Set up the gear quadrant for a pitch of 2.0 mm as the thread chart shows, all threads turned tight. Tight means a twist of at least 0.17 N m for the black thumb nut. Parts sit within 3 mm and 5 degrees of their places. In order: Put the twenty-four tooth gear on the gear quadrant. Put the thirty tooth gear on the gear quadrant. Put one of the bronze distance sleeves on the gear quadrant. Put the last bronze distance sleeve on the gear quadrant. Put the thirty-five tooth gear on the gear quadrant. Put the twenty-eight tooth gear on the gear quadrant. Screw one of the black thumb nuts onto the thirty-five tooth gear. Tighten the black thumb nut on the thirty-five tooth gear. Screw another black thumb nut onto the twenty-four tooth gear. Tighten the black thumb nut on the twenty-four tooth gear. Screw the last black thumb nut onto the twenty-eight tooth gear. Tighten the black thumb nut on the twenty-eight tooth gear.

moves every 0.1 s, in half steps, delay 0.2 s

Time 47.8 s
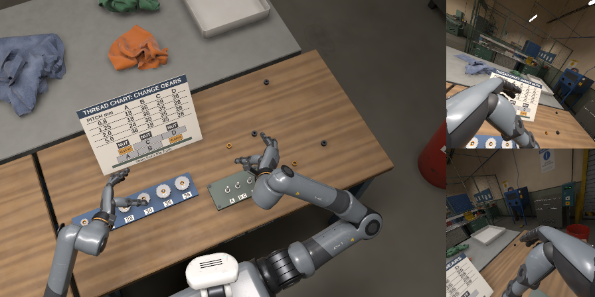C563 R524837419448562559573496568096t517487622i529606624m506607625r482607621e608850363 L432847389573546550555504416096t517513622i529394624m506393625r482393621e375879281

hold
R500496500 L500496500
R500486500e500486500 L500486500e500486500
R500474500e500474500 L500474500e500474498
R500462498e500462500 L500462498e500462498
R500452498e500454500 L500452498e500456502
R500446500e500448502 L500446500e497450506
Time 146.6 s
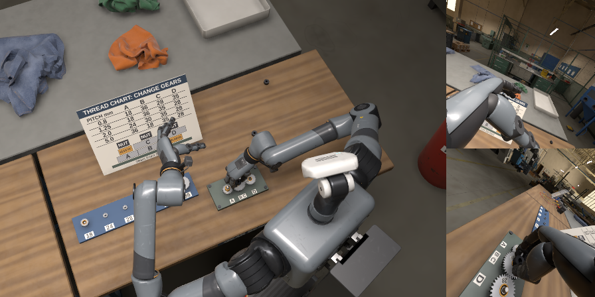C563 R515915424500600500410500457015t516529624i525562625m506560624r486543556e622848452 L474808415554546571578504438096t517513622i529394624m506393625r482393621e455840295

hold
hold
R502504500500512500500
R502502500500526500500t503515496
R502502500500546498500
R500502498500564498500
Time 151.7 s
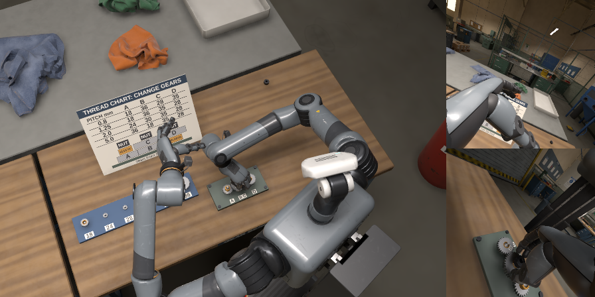C563 R515914425499600499592500460035t517521624i526572625m506572625r487540567e570839456 L474808415554546571578504438096t517513622i529394623m506393625r482393621e455840295

R498498500500430498500
R500498500502472499500
hold
R502500500500500500500
hold
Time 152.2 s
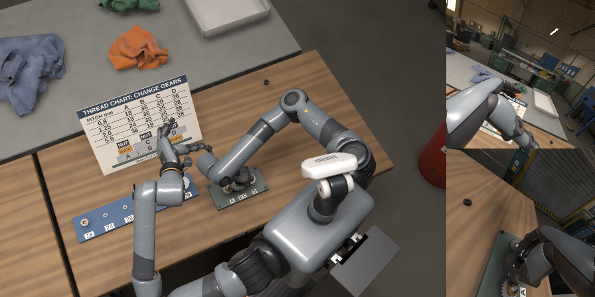C563 R514914425500600500599500511035t517521624i526572625m506572625r487540567e561831455 L474808415554545571578504438096t517513622i529394623m506393625r482393621e455840295

Rt500503500i500498500m500498500
R500500498t500508500i499492500m500492500
R501500494500502500500t500510500i499491500m500491500
R501500494500504500500t500505499i500497499m500497499r500500499
R500498498500504500500t501509498i500496499m500496498r500500497
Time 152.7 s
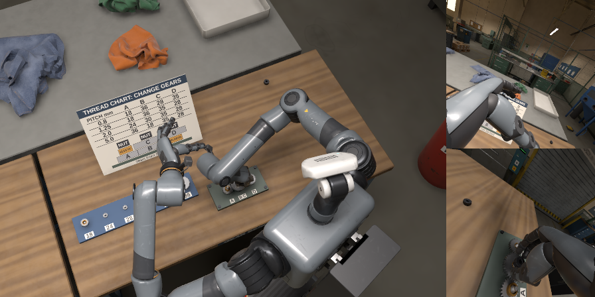C563 R515914424500600500599500511022t517527624i525566625m506566625r487540567e561831455 L474808415554545571578504438096t517513622i529394623m506393625r482393621e455840295

R502500500500506500500t501513496i500495498m500495497
R502500500500508500500r500500497
R502498500500512500500t501512497m500495499r500500497
R502498500500518500500r500500497
R502500500500526500500r500500497
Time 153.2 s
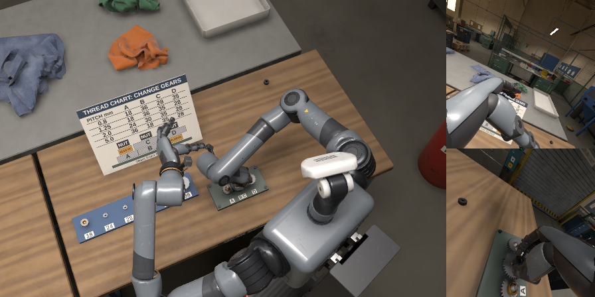C563 R514914424500600500600500504017t516530623i525563624m506563624r487540563e562832455 L474808415554545571578504438096t517513622i529394623m506393625r482393621e455840295

R502500499500536500500r500500497
R502500499500558500500
R502500500500580500500r500501497e535506515
R502500500500596500500
R502500500500604500500
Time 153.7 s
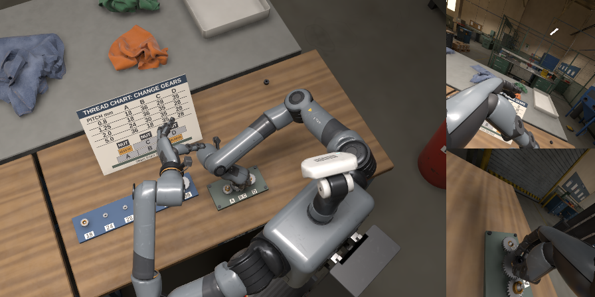C563 R515914424500600500594500467017t517530623i525563624m506563624r487540559e565833456 L474808415554545571578504438096t517513622i529394623m506393625r482393621e455840295

R502500500500608500500r500501499e576502525
R502500500500608500500
R502500500500608500500
R500500500502608500500
R500500500501610502500
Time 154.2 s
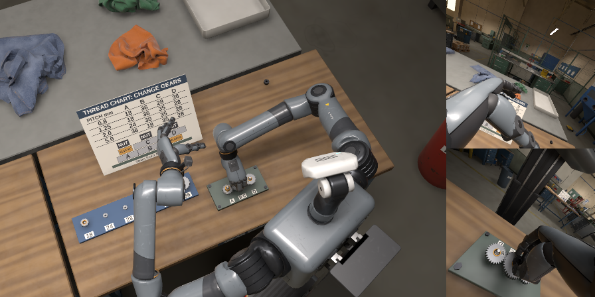C563 R515914424501600500515500401016t517531623i525563624m506563624r487542557e588834463 L474808415554545571578504438096t517513622i529394624m506393625r482393621e455840295

R500502500501610502500e592484503
R500502500501602502500
R500500500500594502500e582522479
R500500500500590502500
R499500498501590502500
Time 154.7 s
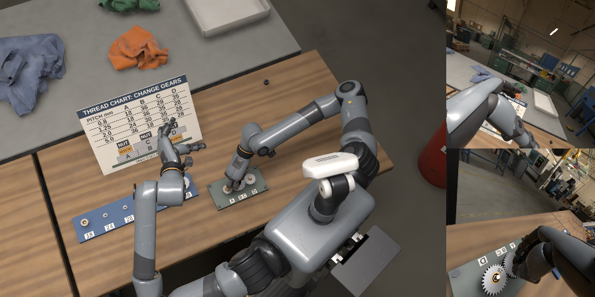C563 R515914424501600500427501432016t517531623i525564624m506563624r487542557e611834462 L474808415554545571578504438096t517513622i529394623m506393625r482393621e455840295

R499500498501590502500e564590434
R497500497502596500500
R497500497504606501500
R496500499504610501500
R496500499504610501500e479600396
